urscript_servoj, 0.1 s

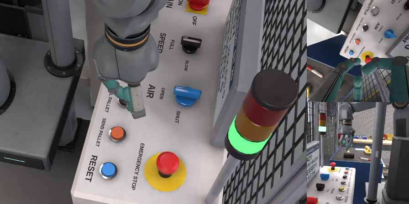R joints -76 0 107 -25 87 -39, 144 339 1131, 0 -1 -100, 0 100 -1, 10, tips 0 0 147, 16 10 108, -17 10 108. Torso joints 483. Camera 534 404 1781, -51 -2 -86, -18 98 8
servoj([-1.3283, 0.0068, 1.8636, -0.4446, 1.5170, -0.6840])
rq_move(238)
set_thumb([0.000, 0.000, 0.147])
set_index([0.016, 0.010, 0.108])
set_middle([-0.017, 0.010, 0.108])
set_torso([0.483])

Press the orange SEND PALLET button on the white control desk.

servoj([-1.3368, 0.0315, 2.0415, -0.3496, 1.2583, -0.5819])
rq_move(237)
